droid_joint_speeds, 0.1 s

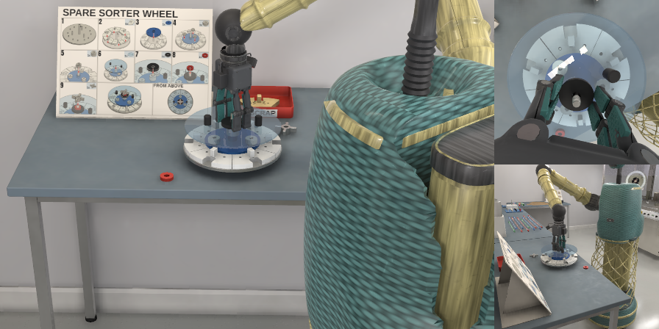R joints 127 31 41 105 -63 -59 -37, 733 -159 106, 0 -1 -100, -100 1 0, 55. Torso joints 618. Base. Camera -724 931 958, 69 -54 -47, -61 -79 2

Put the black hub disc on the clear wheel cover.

[0.02, 0.01, -0.01, 0.02, -0.03, 0.02, 0.01, 0.36, 0.000, 0.000, 0.000, 0.00]
